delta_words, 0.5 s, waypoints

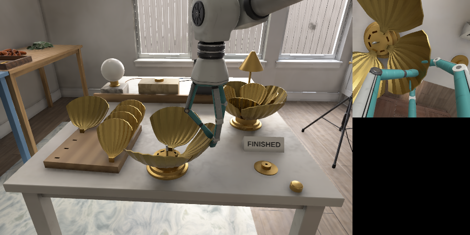R 76 306 524, 0 100 -1, 96 0 -27, 34, tips 0 11 189, 25 16 200, -24 17 200. Base. Camera 418, 0 43 90, 100 1 0

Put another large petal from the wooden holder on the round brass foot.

R right 0 tipaway 0 open 2t500497500i503501500m497501500 B500500500
